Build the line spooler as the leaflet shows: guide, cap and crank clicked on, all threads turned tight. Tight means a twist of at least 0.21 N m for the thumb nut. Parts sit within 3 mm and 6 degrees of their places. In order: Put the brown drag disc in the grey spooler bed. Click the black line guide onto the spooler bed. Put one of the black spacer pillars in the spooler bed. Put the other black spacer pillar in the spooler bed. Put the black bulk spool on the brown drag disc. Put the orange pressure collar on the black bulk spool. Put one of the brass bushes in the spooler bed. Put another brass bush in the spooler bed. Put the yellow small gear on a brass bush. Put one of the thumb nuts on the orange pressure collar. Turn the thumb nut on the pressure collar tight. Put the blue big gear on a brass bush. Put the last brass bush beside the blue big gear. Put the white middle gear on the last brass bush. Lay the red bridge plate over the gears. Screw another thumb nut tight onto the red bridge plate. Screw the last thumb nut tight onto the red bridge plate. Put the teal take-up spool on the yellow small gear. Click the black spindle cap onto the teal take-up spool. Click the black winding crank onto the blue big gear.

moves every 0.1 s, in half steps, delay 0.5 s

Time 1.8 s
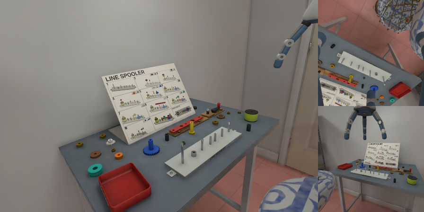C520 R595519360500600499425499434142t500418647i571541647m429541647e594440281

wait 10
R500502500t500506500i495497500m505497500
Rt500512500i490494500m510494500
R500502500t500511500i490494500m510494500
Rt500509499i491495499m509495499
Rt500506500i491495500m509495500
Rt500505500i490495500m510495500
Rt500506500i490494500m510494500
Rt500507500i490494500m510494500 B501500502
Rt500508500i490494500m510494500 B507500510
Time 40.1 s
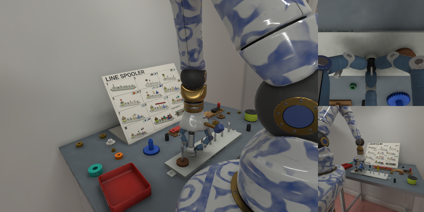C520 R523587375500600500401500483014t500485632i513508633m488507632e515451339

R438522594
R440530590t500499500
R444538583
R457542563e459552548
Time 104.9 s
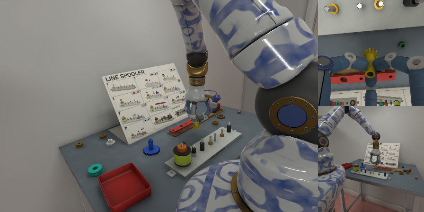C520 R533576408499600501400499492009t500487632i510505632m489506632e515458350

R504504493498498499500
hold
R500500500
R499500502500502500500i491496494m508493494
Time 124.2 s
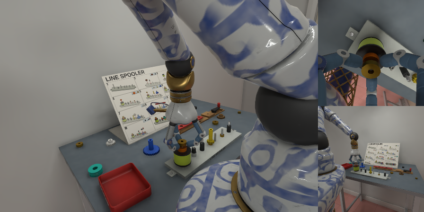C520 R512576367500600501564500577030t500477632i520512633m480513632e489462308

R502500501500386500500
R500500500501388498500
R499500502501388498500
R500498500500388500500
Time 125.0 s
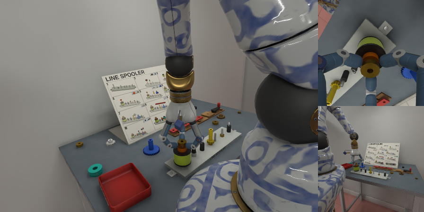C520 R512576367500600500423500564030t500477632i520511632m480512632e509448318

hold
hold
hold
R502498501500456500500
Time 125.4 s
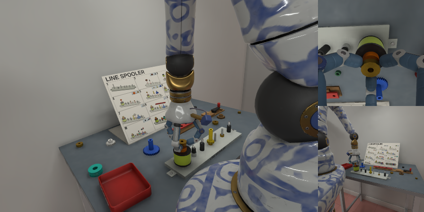C520 R512576367500600501402500478030t500477632i520511632m480512632e516446322

R500498500501416498500
R500498500500434500500
R500500500500474500500
R500500500
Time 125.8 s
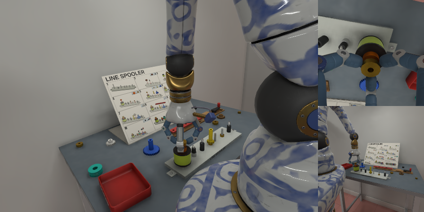C520 R512576367500600500406500467030t500477632i520511632m480512632e518445323

hold
Rt500502500i498499500m502499500
R501500498t500501500i498499499m502499499
R501500498500510500500t500503498i495497497m505497497
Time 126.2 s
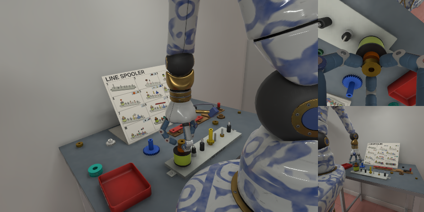C520 R512576367500600500426500432030t500477632i520511632m480512632e521444324

R501500498500548500500t500506497i491495495m508495495e487502490
R500500500500588500500i493496496
R498500499499610502500i493497496
R500498500499612502500t500505498i493497496m507495496e469508482
R501500498497612501500t500506497i491497495m508494495
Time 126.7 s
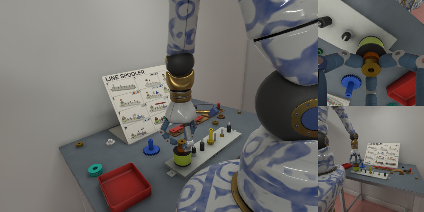C520 R512576366500600500426500432027t500478632i519511632m482511632e521444324

R498500499498614499500i491496495m509494494
R500500500500614500500
R499500497500614500500i492497496m508494495e458518476
R499500497499614502500t500505497i493497496
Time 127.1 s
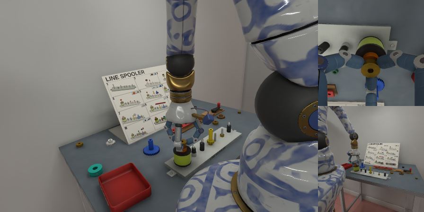C520 R512576366499600500401499489023t500480631i517509631m484510631e517445322

R499500497499612502500t500504498m507494495e452526475
R499500497497612501500
R499500497498614499500
R499500497500614500500i494497496e450536474
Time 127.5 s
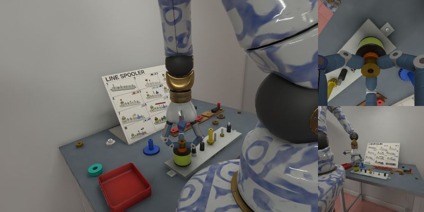C520 R513576367500600500425500566022t500481631i516509631m484510631e510448318

R499500497500612500500
R499500497497612501500m507494496
R499500497497614501500t500503498e456544480
R499500497500614500500
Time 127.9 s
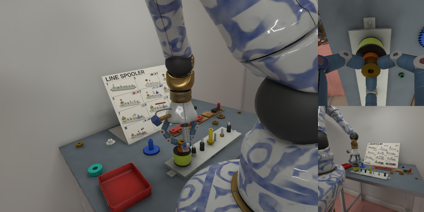C520 R513576367500600500488500599022t500481631i516509631m483510631e500453313

R499500497500614500500
R499502497498614499500i493497496
R499502497498614499500m505494496e464544487
R499500497498614499500
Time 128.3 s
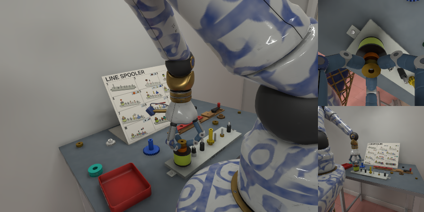C520 R513576367500600500565500576023t500481631i517510631m483510631e490461309

R499500497497608501500t500502499i494498497m504496497e471540490
R499500497500568500500t500501499i498499499m501499499
R499500497500518500500t500499500i500501500m500501500
R499500497500458500500t500499500i501501500m499501500
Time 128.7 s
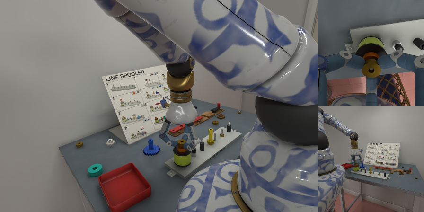C520 R513576367500600500600500493023t500481631i517510631m484510631e482469305

R501502498500412500500t500499500m498501500
R501500498500390500500e525464512
R500500500500384500500
R498500499501384498500
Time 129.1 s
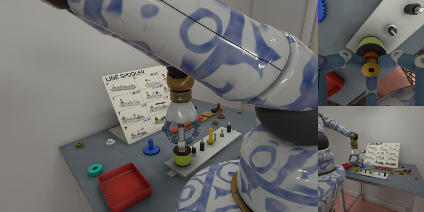C520 R513576367500600501578501438023t500480631i518510631m484510631e476477303

R500500500503386499500e535458511
R500498500502386501500
R500498500500386500500i499498499
R500498500500386500500e541464516
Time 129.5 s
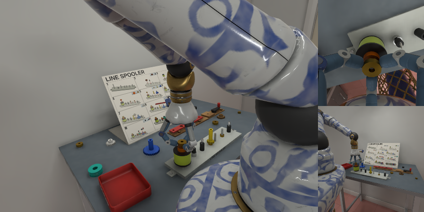C520 R512576366499600500600501493027t500479631i520511632m482512631e480472305

R500500500502386501500i500499499
R499500502503386499500
R499498502503386499500e546466521
R500498500501386498500m502500500
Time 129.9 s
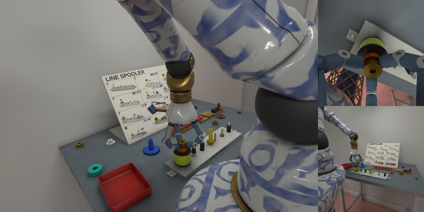C520 R512576366499600500572500570027t500479631i520511632m482512631e487463308

R500500500501386498500i499500501
R499500502500384500500
R500498500500386500500m502499499e543482522
R500498500501386498500m502499499
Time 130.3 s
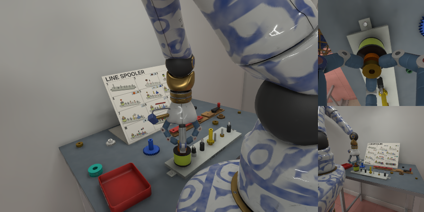C520 R512576366500600501496499600028t500479631i519510631m481512632e497455312

R500500500501386498500
R500500500500388500500
R500500500502386501500e531490515
R500500500503386499500t500500499
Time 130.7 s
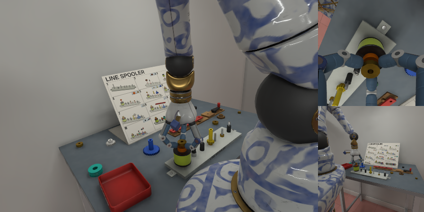C520 R512576366499600500423500564027t500479631i519510632m482512632e507449317

R500500500501394498500m501500499
R500498500500434500500
R500498500500474500500
Rm499500500
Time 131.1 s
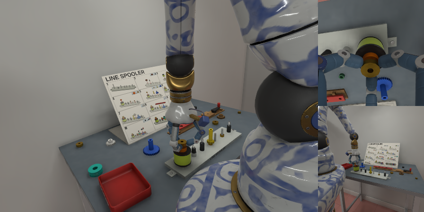C520 R512576366500600500401500487026t500478631i519510632m482511631e516446321

hold
R502500501500502500500t500499502i498500501m500499502
Rt500501501i498499499m501498500
R500502500500510500500t500505499i493497496m505496497
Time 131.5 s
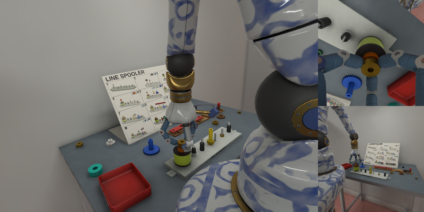C520 R512576366499600500427500432026t500478631i519510632m483511631e520444324

R500502500500548500500t500508496i490494493m510494494
R500500500500590500500t500507496i490494494m510494494
R500500500499610502500m509494495e470508483
R501500498499612502500
R501500498497614501500i491496495
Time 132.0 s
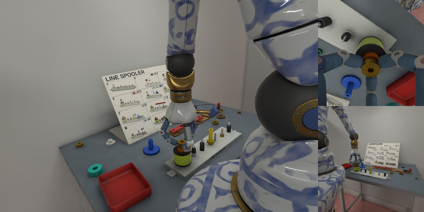C520 R513576366500600500427500432026t500478632i518510632m482511632e520444324

R501500498497614501500t500505497m508495495e462514481
R501500498498614499500t500505498i492496496
R499500497500614500500t500504498i493496496m507495496
R499500497499614502500e455522477
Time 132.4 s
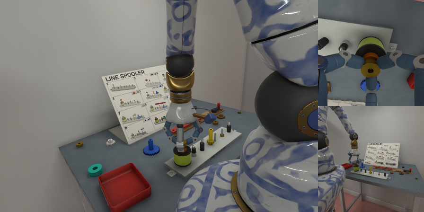C520 R512577366500600500402500479022t500480631i516509631m484510631e517445322

R501500498499612502500i494497496m506496496
R499500497498614499500
R500500496498614499500t500503498
R499502497497614501500e449536476
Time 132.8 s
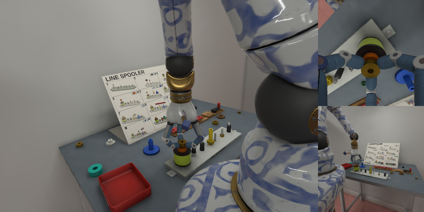C520 R513577366500600500419500558022t500480631i516509631m484510631e509448318

R499502497499614502500
R500500496500614500500
R500500496498612499500t500503498m507495496e454542479
R500502496497614501500i492495496
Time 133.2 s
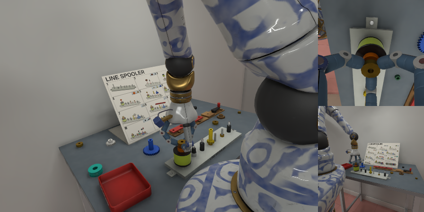C520 R513577367500600500488500599022t500480631i516510631m483510631e499453313

R499502497497614501500t500504498i492495495
R500500496498614499500e463544484
R499500497498612499500i491496495
R498502496500614500500
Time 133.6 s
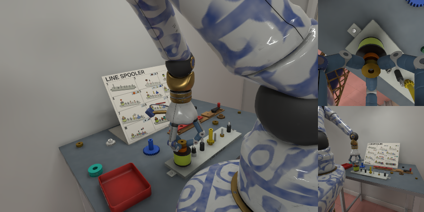C520 R513577367500600501565500576023t500481631i516510631m484511631e490461308

R499502497500606500500t500503498i493497496m504496497e473538487
R499500497498568499500t500501499i498499499m502499499
R499500497498520499500t500499500i501500500m500501500
R499500497500460500500t500499500i501501500m499501500
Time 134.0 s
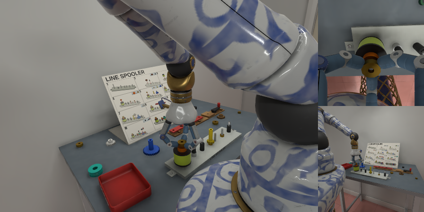C520 R513577367500600500600500503022t500481631i517509631m484510631e481470305

R499502497500412500500t500498500i501501500m498500500e519472506
R501500498500388500500t500499500
R500500500500384500500e530462512
R500500500502386501500
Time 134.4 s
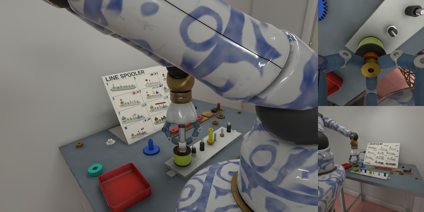C520 R513577367500600501578501438023t500480631i518509631m485510631e476477303

R500500500502386501500i499498499
R500498500500388500500e535462515
R500498500501388498500
R500500500503386499500
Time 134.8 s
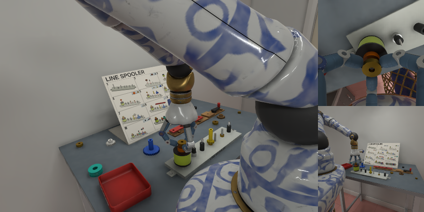C520 R513577366500600500599500484027t500478631i520512632m483511631e480472305

R500500500502386501500m501501500e544462520
R499498502500386500500
R499498502501386498500
R500500500500388500500e547470522
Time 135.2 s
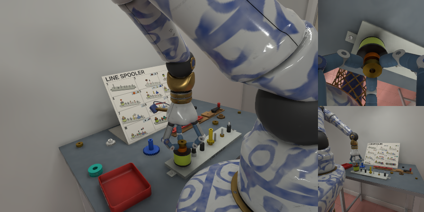C520 R513577366499600500584500554028t500478631i520511632m482511631e487463308

R500500500500388500500m502500499
R500498500503388499500i500501500
R500498500503386499500e541478521
R500500500500386500500
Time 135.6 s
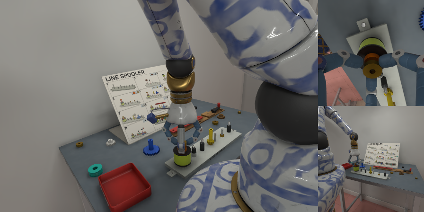C520 R513577366499600500517500599028t500478631i520510631m482511631e496455312

R500500500501386498500m502499498
R500500500501386498500e533490514
R500498500500386500500
R500500500500386500500
